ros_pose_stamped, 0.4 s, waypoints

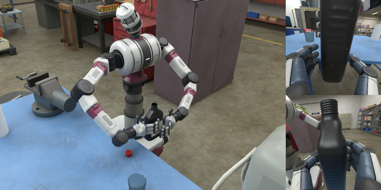R 480 -256 1047, 0 100 0, 100 0 0, 51, tips 0 -35 144, 23 34 146, 0 34 147, -23 34 147. L 480 -225 974, 0 -100 0, -100 0 0, 77, tips 0 48 145, 23 -47 147, 0 -47 147, -23 -47 147. Camera 1288 -1098 1902, -63 59 -51, 68 73 1
right_pose: {position: {x: 0.4795, y: -0.2560, z: 1.0474}, orientation: {x: -0.501, y: -0.502, z: -0.498, w: 0.500}}
right_gripper: {position: 0.0508}
right_thumb: {thumb_x: 0.0000, thumb_y: -0.0347, thumb_z: 0.1444}
right_index: {index_x: 0.0230, index_y: 0.0338, index_z: 0.1463}
right_middle: {middle_x: 0.0000, middle_y: 0.0338, middle_z: 0.1466}
right_ring: {ring_x: -0.0230, ring_y: 0.0337, ring_z: 0.1465}
left_pose: {position: {x: 0.4803, y: -0.2252, z: 0.9745}, orientation: {x: 0.500, y: -0.500, z: 0.501, w: 0.500}}
left_gripper: {position: 0.0774}
left_thumb: {thumb_x: 0.0000, thumb_y: 0.0479, thumb_z: 0.1450}
left_index: {index_x: 0.0230, index_y: -0.0473, index_z: 0.1469}
left_middle: {middle_x: 0.0000, middle_y: -0.0472, middle_z: 0.1468}
left_ring: {ring_x: -0.0230, ring_y: -0.0474, ring_z: 0.1468}

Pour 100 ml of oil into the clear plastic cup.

right_pose: {position: {x: 0.4854, y: -0.3030, z: 1.0528}, orientation: {x: -0.535, y: -0.464, z: -0.499, w: 0.499}}
right_gripper: {position: 0.0359}
right_thumb: {thumb_x: 0.0000, thumb_y: 0.0006, thumb_z: 0.1307}
right_index: {index_x: 0.0230, index_y: 0.0139, index_z: 0.1414}
right_middle: {middle_x: 0.0000, middle_y: 0.0138, middle_z: 0.1416}
right_ring: {ring_x: -0.0230, ring_y: 0.0138, ring_z: 0.1416}
left_pose: {position: {x: 0.4796, y: -0.1762, z: 0.9625}, orientation: {x: 0.500, y: -0.500, z: 0.501, w: 0.500}}
left_gripper: {position: 0.0950}
left_thumb: {thumb_x: 0.0000, thumb_y: 0.0573, thumb_z: 0.1448}
left_index: {index_x: 0.0230, index_y: -0.0557, index_z: 0.1465}
left_middle: {middle_x: 0.0000, middle_y: -0.0556, middle_z: 0.1465}
left_ring: {ring_x: -0.0230, ring_y: -0.0558, ring_z: 0.1465}
